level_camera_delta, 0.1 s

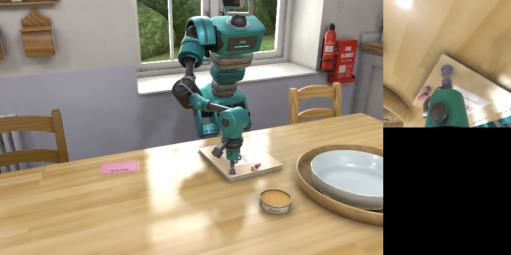R 120 588 1011, 2 100 -8, -93 5 37, 0. Camera 606, -1 38 92, 100 2 0

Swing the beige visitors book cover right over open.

R500496500498500499500
